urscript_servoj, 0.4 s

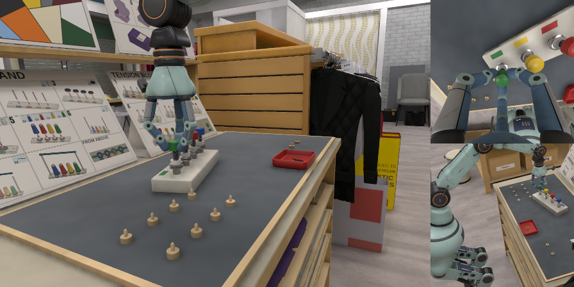R joints -5 35 73 -1 61 136, 579 50 103, 1 0 -100, -66 -75 -1, 20, tips 0 -18 147, 16 8 146, -16 9 147. Torso joints 156. Base. Camera 228 502 221, 48 -85 -21, -87 -49 -4
servoj([-0.0832, 0.6032, 1.2692, -0.0155, 1.0657, 2.3797])
rq_move(218)
set_thumb([0.000, -0.018, 0.147])
set_index([0.016, 0.008, 0.146])
set_middle([-0.016, 0.009, 0.147])
set_torso([0.156])
set_base([0.000, 0.000, 0.0000])

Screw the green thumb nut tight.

servoj([-0.0837, 0.6021, 1.2715, -0.0156, 1.0668, 2.9176])
rq_move(220)
set_thumb([0.000, -0.019, 0.147])
set_index([0.017, 0.008, 0.146])
set_middle([-0.018, 0.010, 0.147])
set_base([0.000, 0.000, 0.0002])
